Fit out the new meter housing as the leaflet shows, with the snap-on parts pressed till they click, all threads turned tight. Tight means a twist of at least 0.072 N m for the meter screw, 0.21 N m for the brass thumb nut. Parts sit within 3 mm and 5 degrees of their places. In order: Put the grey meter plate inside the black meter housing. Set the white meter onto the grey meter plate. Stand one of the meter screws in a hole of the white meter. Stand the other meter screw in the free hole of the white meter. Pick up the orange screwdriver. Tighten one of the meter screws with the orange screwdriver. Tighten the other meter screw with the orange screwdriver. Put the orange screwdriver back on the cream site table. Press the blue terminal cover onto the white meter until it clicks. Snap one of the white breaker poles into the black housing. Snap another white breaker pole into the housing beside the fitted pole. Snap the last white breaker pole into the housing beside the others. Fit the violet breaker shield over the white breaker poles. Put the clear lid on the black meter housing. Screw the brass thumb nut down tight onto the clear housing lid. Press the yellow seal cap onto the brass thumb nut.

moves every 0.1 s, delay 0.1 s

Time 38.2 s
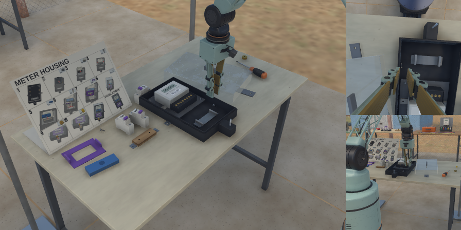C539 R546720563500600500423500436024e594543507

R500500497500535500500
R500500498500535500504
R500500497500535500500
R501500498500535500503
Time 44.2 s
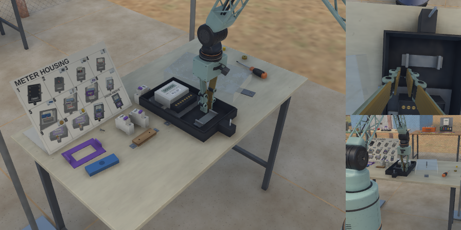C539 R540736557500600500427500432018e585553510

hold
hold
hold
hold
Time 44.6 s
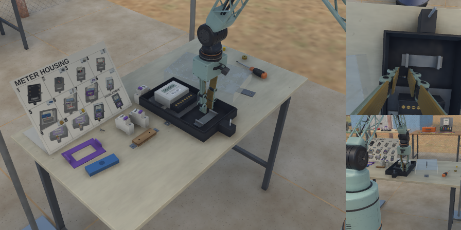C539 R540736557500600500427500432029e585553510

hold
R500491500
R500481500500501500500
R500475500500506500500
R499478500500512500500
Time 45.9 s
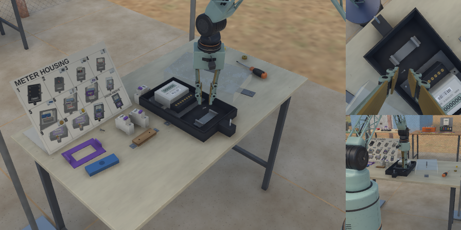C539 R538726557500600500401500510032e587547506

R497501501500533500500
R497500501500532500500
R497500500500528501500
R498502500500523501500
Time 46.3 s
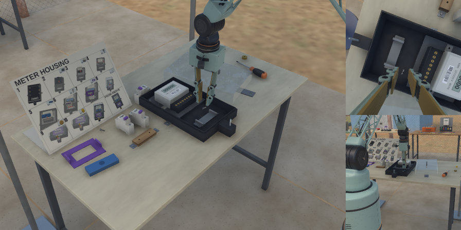C539 R536726557500600500416500555032e586547506

R499508500500514500500
R499513500500506500500
R499511500
hold
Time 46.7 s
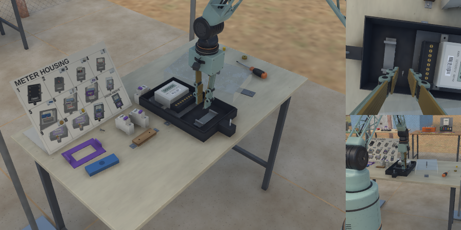C539 R536730557500600500428500569032e585550507

hold
hold
R501502500500500500485
R501503500
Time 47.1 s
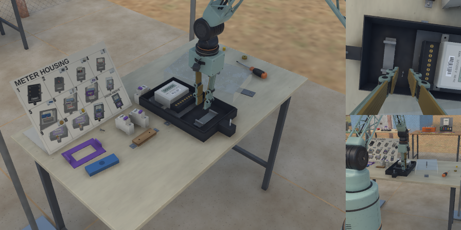C539 R536730557499600500427499569031e585550507

hold
hold
hold
R499501500
R500505500
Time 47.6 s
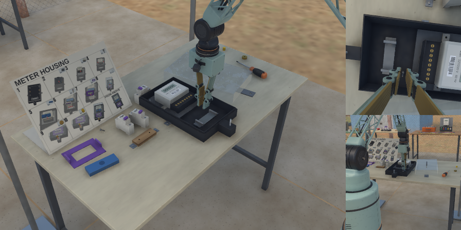C539 R536731557499600500427499569017e585550507

R500510500
R500512500
R499511500
R500506500
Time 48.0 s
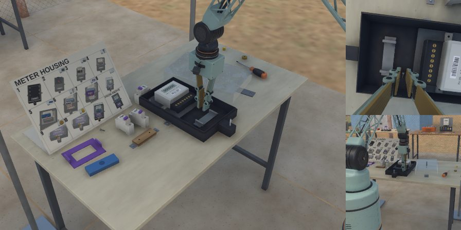C539 R536735557500600500427500569017e583553509

hold
hold
R500500500500501500491
hold
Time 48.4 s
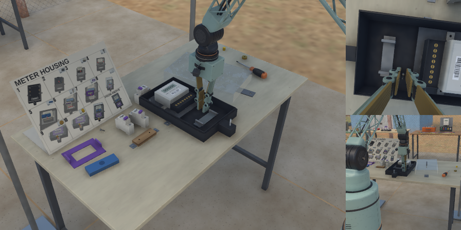C539 R536736557499600500428499569017e583554509

hold
hold
hold
R500500500500500500497
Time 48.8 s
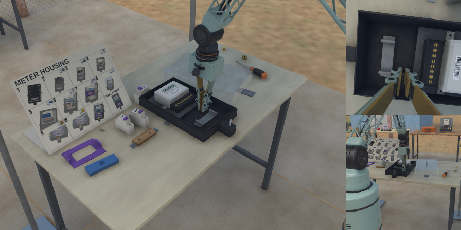C539 R536736557500600500428500569008e583554509

hold
hold
R500491500
R500481500
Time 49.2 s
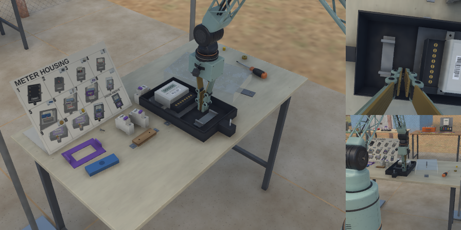C539 R536736557500600500428500569007e583553509

R501471501498499500500
R503470503495499501500
R507479506489499505500
R510490508483499509500
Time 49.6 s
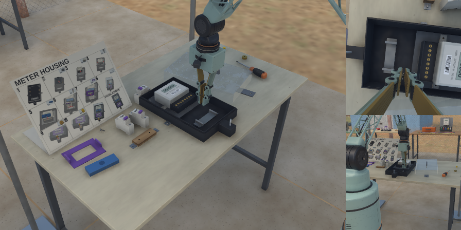C539 R537724558498600496427501569007e590547508

R511500510480499513500
R511504510480500516500
R510504510482500519500
R510505510484501519500
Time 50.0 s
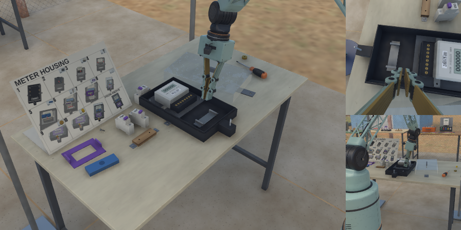C539 R541724561481594471426506567007e602555525

R508504508488501516500
R507503507492501512500
R506502506496501507500
R505501506
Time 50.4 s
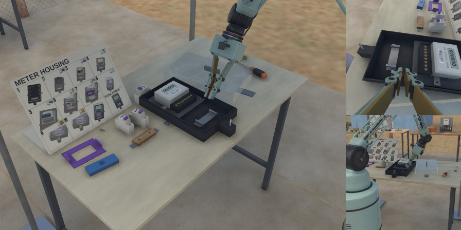C539 R544725565464583459426501567007e610562536

R504500504501501500500
R503500503504500497500
R502499501507500493500
R500498500511500490500
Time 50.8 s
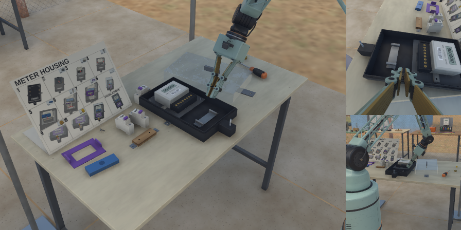C539 R546725566464585461426500567008e610559534

R500497500513500488500
R500496500514500487500
R500497500514500487500
R500497500513500487500
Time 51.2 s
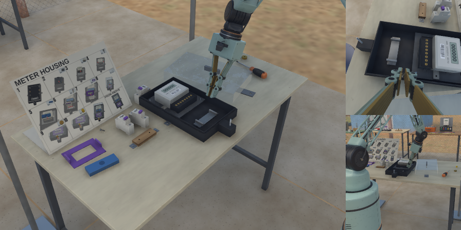C539 R546724566477594475427500568008e605552525

R500498500513500487500
R500499501513499488500
R500499501511499490500
R501499501507500493500
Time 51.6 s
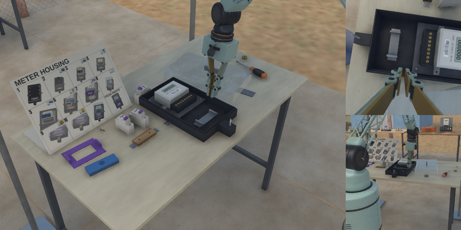C539 R546723566495600495426499567008e596546512

R500500501504500496500
hold
hold
R501500500500500499500
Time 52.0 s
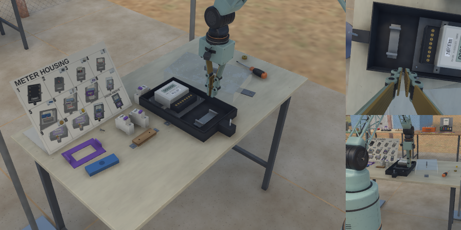C539 R546723566499600500426499567007e594546510

hold
hold
R500491499
R497482498
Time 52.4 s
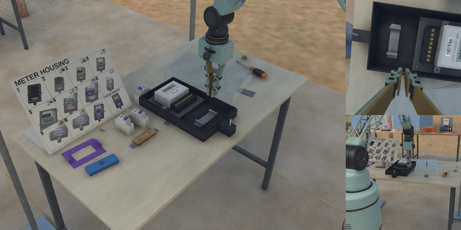C539 R546723566500600500426500568007e594545510

R489474496
R478474494
R461484490
R446494487
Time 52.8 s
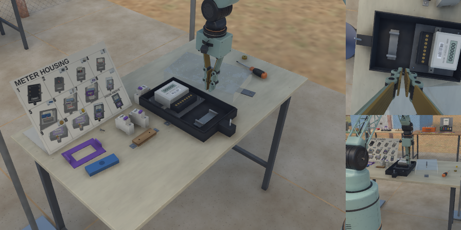C539 R541714565500600500426500567007e594541505

R438501485
R438501484
R439501485
R440503485
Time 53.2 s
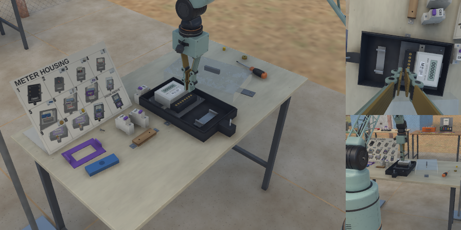C539 R515712558502600500426501568007e577550499

R447507487
R457514490
R474524494
R488531498
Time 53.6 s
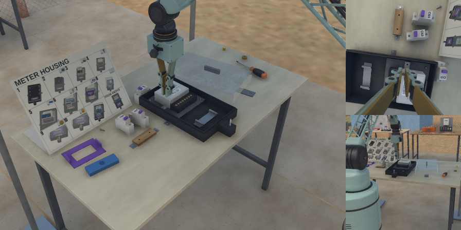C539 R494716553502600500426502568007e566560497

R497530499
R500524500
R501513500
R500504500
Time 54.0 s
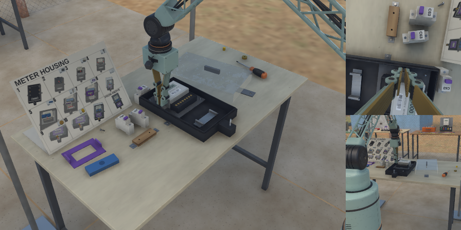C539 R493727553501600500426501568007e563566499

hold
hold
R500503501
R500505501
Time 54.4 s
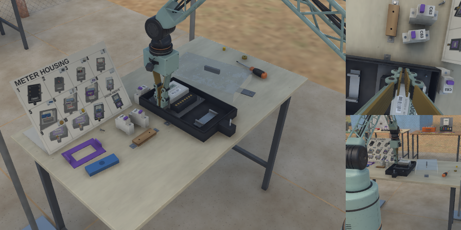C539 R492727553500600500426500568007e563565499

R500507500
R500507500
R500507500
R500507500
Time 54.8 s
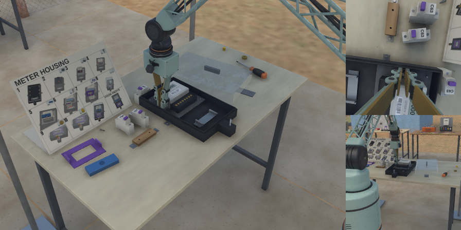C539 R492730553500600500426500567007e563567500

hold
R500502500
R500501500
hold
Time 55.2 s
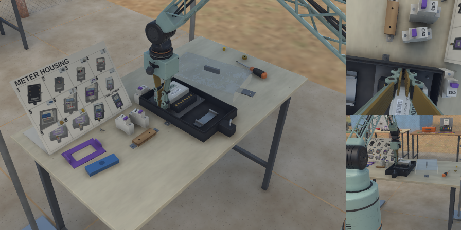C539 R492731553500600500426500568007e562568500

hold
hold
R500502500
hold
R500502500500500500509
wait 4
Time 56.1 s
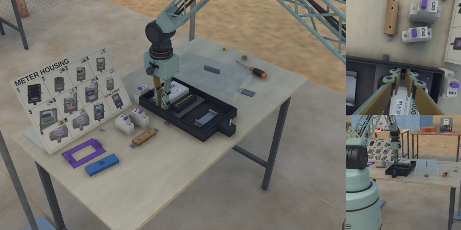C539 R492731553500600500426500568016e562568500

hold
R500492500
R500480500
R500466500
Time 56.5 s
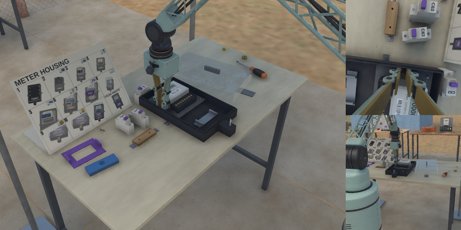C539 R492728553500600500426500568017e563566499

R497461499500498500500
R489470495500489500500
R479484490500480500504
R470496486500472499500
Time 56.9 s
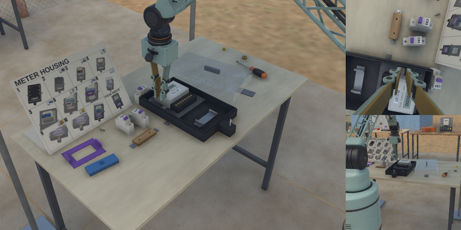C539 R490716552499600501420499560017e566560496

R467499485500468499506
R465500484500466500500
R465500484500466500500
R465500484500466501500
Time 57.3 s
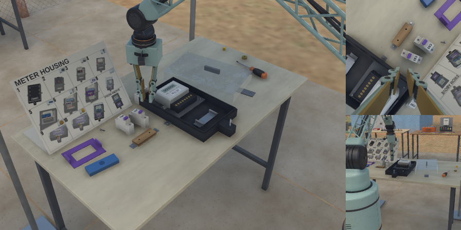C539 R474715545501600500401501510023e557567491

R465500484500467501504
R465500484500467501500
R464500483500466501500
R465500484500466501500
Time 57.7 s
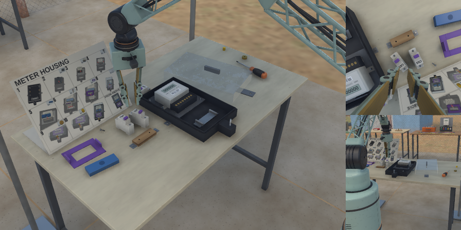C539 R461715539501600500405501468027e551572487

R465500484500466501504
R465500484500466501500
R465500484500467501500
R466500484500467501500
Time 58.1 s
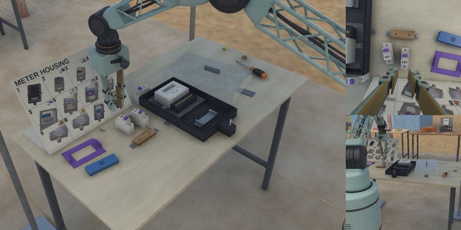C539 R444714531501600500437501422031e541585482

R466501485500467501503
R470509486500472501500
R476518490500478502500
R485528494500486502500
